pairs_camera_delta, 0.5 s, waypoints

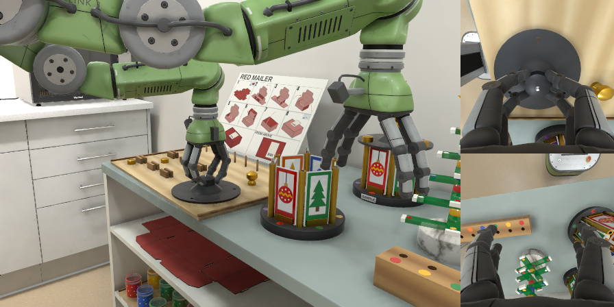R 210 28 605, -1 97 25, -52 -22 82, 126, tips 18 -74 147, 18 74 147, -18 74 147, -18 -74 147. L -60 60 995, -1 97 25, 83 -14 55, 23, tips 19 20 146, 18 -19 146, -18 -19 145, -18 20 146. Base. Camera 353, 1 -97 -25

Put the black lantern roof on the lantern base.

R: position x=+0 y=+0 z=+0 rotation rx=+0.0 ry=+0.0 rz=-0.1 | L: position x=+1 y=-66 z=-17 rotation rx=+0.0 ry=+0.0 rz=-0.1 grip=-16 thumb thumb_x=-1 thumb_y=-23 thumb_z=-10 index index_x=+0 index_y=+33 index_z=-17 middle middle_x=+0 middle_y=+32 middle_z=-16 ring ring_x=+0 ring_y=-33 ring_z=-16 | base forward=+0 left=+0 turn_left=+0.0
